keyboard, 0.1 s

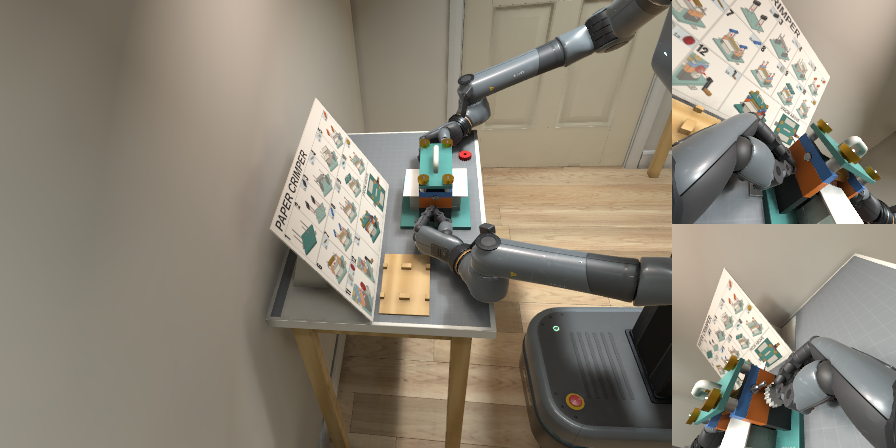R 146 754 978, -16 8 -98, -95 24 17, 0, tips 18 45 120, 24 56 123, 6 52 122, -13 40 63. L 115 754 787, 14 14 98, 99 0 -14, 0, tips 15 -42 122, 24 -48 124, 6 -46 123, -14 -43 57. Base. Camera 1609, -9 69 72, 99 14 0

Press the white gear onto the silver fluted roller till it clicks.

R> thumb -1 -9 3 index 0 5 2 middle 0 4 2 ring 0 0 3
